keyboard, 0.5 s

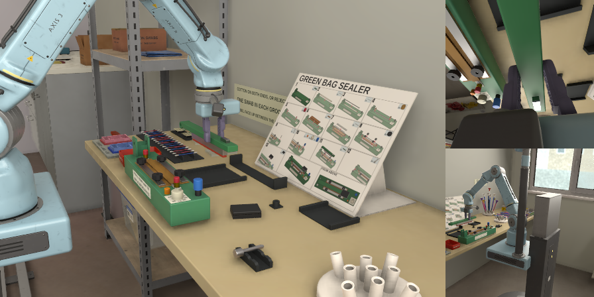R -33 279 1064, 1 100 0, 89 -1 46, 26. Base. Camera 417, 0 28 96, 100 0 0

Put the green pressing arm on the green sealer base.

> a93 r8 s53 x26
